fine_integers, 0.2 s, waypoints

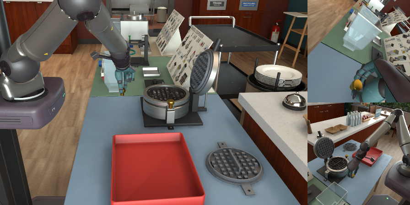R 355 255 100, 0 -1 -100, 9 100 -1, 20, tips 15 30 124, 23 65 125, 6 65 125, -10 43 56, -22 42 51. Base. Camera 468 -865 581, 2 90 -44, 100 -1 2
35524,25547,10005,-1456,-31357,189,1963,1476,3026,12367,2313,6473,12473,574,6503,12526,-1046,4267,5557,-2183,4177,5086,0,0,0

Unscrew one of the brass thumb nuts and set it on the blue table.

35226,25550,6933,-3909,-31131,60,464,1643,4799,11776,2166,5591,12209,565,5666,12217,-1025,4257,5556,-2135,4164,5111,9,-1,-2
